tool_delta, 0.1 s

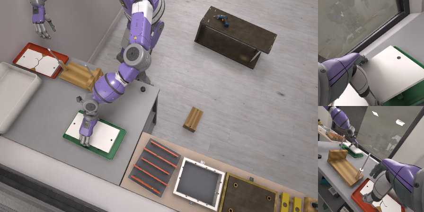R -603 781 740, 13 96 -26, -7 -26 -96, 60, tips 15 9 125, 21 84 125, 4 84 125, -13 85 122. L -339 909 194, 0 100 0, 39 0 92, 96, tips 15 24 117, 21 -117 117, 4 -116 119, -12 -117 115. Base. Camera 1721, 3 94 35, 100 -3 0

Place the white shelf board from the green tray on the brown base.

R500500500t500500500i500500500m500501500r500499500 L500500498t499468508i500522507m500512503r500503501
